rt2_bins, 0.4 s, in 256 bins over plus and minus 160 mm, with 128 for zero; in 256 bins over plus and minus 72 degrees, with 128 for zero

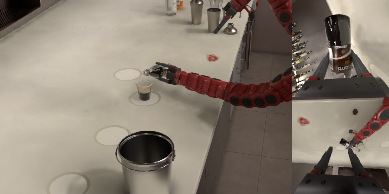R 654 271 303, 45 36 -82, -63 78 0, 52. L 817 517 85, 95 30 -5, -14 29 -95, 59. Camera -904 1439 1028, 78 -39 -49, -47 -88 -5

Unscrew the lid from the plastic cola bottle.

0 128 128 128 128 128 128 88 129 126 141 113 120 129 82
